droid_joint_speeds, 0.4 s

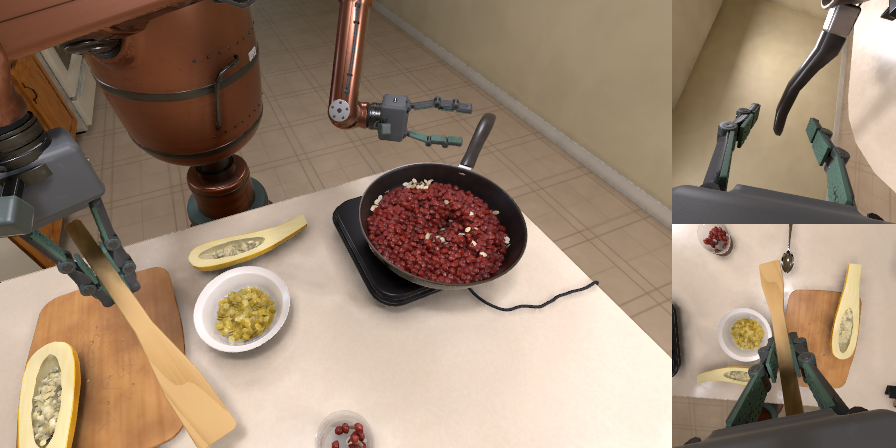R joints 112 15 102 118 79 85 95, 413 -595 1176, 11 -8 -99, -42 -91 3, 18. L joints 109 14 -129 92 -155 91 -125, 728 74 1070, 98 20 0, 0 1 -100, 76. Torso joints 464. Camera 760 -699 1548, -27 60 -75, 92 40 -1

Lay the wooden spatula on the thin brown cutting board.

[-0.08, 0.03, 0.08, 0.67, 0.41, -0.15, -0.21, 1.00, 0.01, -0.01, 0.01, 0.04, 0.02, 0.04, 0.01, 0.45, 0.000]
